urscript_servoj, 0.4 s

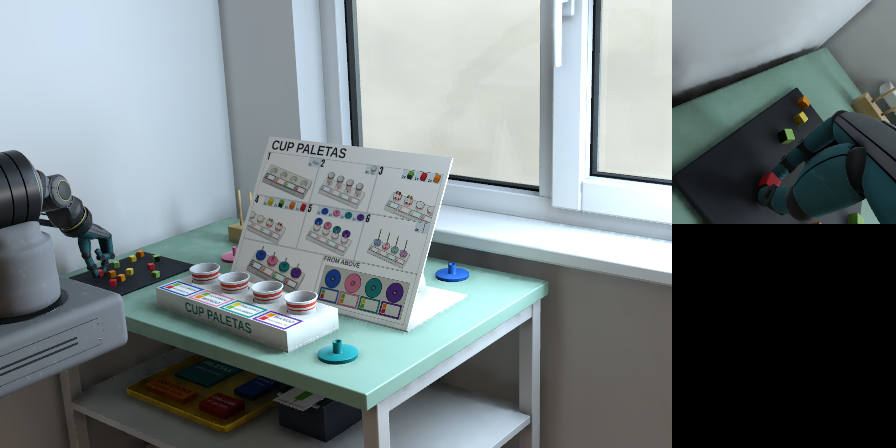R joints -85 83 -59 74 61 26 18, 476 397 20, 0 0 -100, 99 14 0, 2, tips 13 29 105, 13 51 105, 6 37 59. Torso joints 569. Base. Camera -589 -1165 640, 72 63 -29, 64 -76 -6
servoj([-1.4755, 1.4548, -1.0254, 1.2899, 1.0712, 0.4540, 0.3098])
rq_move(249)
set_thumb([0.013, 0.029, 0.105])
set_index([0.013, 0.051, 0.105])
set_middle([0.006, 0.037, 0.059])
set_torso([0.569])
set_base([0.000, 0.000, 0.0000])

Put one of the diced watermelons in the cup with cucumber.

servoj([-1.5009, 1.2921, -1.0437, 1.4687, 1.0843, 0.4623, 0.1789])
rq_move(255)
set_thumb([0.013, 0.033, 0.104])
set_index([0.014, 0.047, 0.104])
set_middle([0.006, 0.037, 0.058])
set_base([0.000, 0.000, -0.0001])
